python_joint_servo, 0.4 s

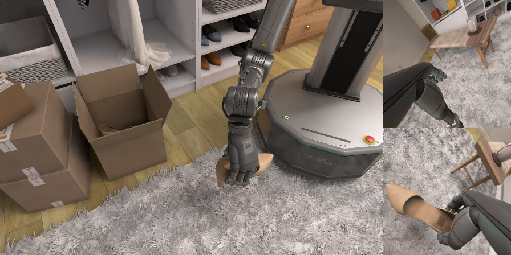R joints 19 9 94 16 -95 -50, 583 -289 372, -8 -38 -92, 56 75 -36, 57, tips 18 21 147, 25 96 149, 4 95 149, -15 90 145, -33 92 130. L joints 9 46 116 39 -82 21, 561 450 545, 0 0 -100, -100 0 0, 114, tips 18 13 147, 25 -124 148, 5 -125 149, -15 -125 145, -33 -123 122. Torso joints 389. Camera 1030 -216 1033, -61 -29 -74, -42 91 -1
right.servo_j([0.325, 0.157, 1.636, 0.280, -1.660, -0.875])
right.gripper.move(0.057)
right.move_thumb(0.018, 0.021, 0.147)
right.move_index(0.025, 0.096, 0.149)
right.move_middle(0.004, 0.095, 0.149)
right.move_ring(-0.015, 0.090, 0.145)
right.move_little(-0.033, 0.092, 0.130)
left.servo_j([0.162, 0.808, 2.023, 0.685, -1.425, 0.374])
left.gripper.move(0.114)
left.move_thumb(0.018, 0.013, 0.147)
left.move_index(0.025, -0.124, 0.148)
left.move_middle(0.005, -0.125, 0.149)
left.move_ring(-0.015, -0.125, 0.145)
left.move_little(-0.033, -0.123, 0.122)
torso.move(0.389)

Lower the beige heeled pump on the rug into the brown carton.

right.servo_j([0.327, 0.326, 1.755, 0.354, -1.768, -0.476])
right.gripper.move(0.043)
right.move_thumb(0.022, 0.060, 0.136)
right.move_index(0.024, 0.069, 0.144)
right.move_middle(0.005, 0.080, 0.146)
left.servo_j([0.162, 0.808, 2.022, 0.685, -1.424, 0.373])
